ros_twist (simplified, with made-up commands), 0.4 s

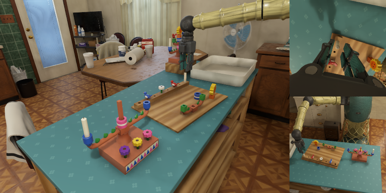R 883 -592 125, 0 0 -100, -97 23 0, 30. Camera 503 370 436, 52 -73 -44, -83 -56 -5

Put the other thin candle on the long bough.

twist: {linear: {x: 0.002, y: 0.003, z: -0.041}, angular: {x: 0.00, y: 0.00, z: -0.02}}
gripper: {position: 0.030}
